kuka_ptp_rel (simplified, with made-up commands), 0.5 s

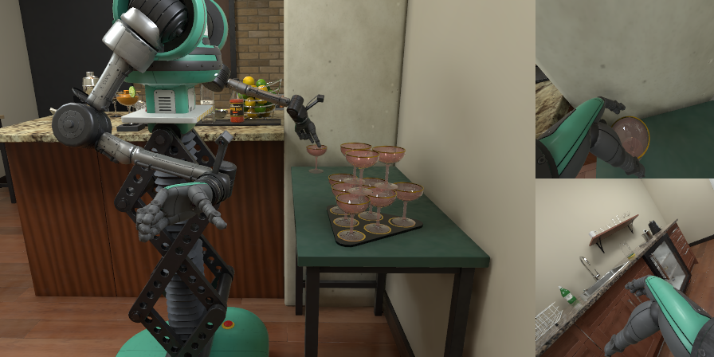R joints -41 9 13 116 112 99 0, 119 -543 215, 31 -93 -20, -92 -34 17, 96, tips 15 -12 123, 21 106 124, 4 106 125, -13 107 122, -28 104 102. L joints -5 59 -16 96 8 -70 134, 428 531 128, 46 4 -89, 9 -100 0, 96, tips 15 12 123, 24 -106 124, 6 -107 125, -10 -40 66, -21 -39 59. Torso joints 377. Base. Camera 271 -1140 465, -3 96 -28, 100 3 -1

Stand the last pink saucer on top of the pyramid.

L: PTP_REL {A1 1.36, A2 -2.63, A3 -1.54, A4 -3.50, A5 -2.04, A6 1.96, A7 -0.20}
L: GRIP(68.8)
L: SET_thumb({thumb_x 0.0, thumb_y -14.5, thumb_z 1.3})
L: SET_index({index_x 0.0, index_y 14.1, index_z 1.2})
L: SET_middle({middle_x 0.0, middle_y 14.4, middle_z 0.2})
